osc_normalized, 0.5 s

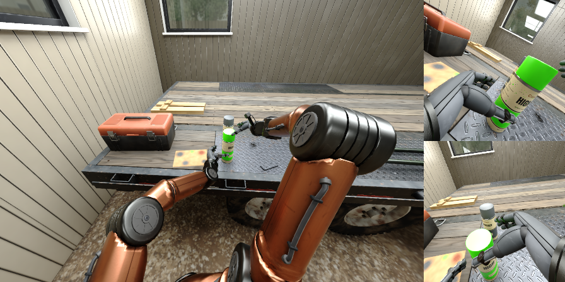R 418 -549 1047, 74 34 -58, 40 -92 -3, 81, tips 13 -10 103, 18 90 104, 3 90 105, -11 90 102. L 449 -477 928, 1 -98 -21, -100 -1 1, 78, tips 13 7 104, 18 -84 105, 3 -85 105, -10 -85 102. Camera 46 -58 1418, 61 -53 -59, -66 -75 0

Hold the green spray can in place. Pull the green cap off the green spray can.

[0.182, 0.088, -0.191, -0.026, -0.009, 0.003, -1.00, 0.000, 0.000, 0.000, 0.000, 0.000, 0.000, 0.000, 0.000, 0.000, 0.000, 0.000, 0.000, 0.013, -0.311, -0.075, 0.000, 0.000, 0.000, -0.89, 0.001, -0.005, 0.000, -0.001, 0.001, 0.000, 0.000, -0.002, 0.000, 0.000, 0.000, 0.000]
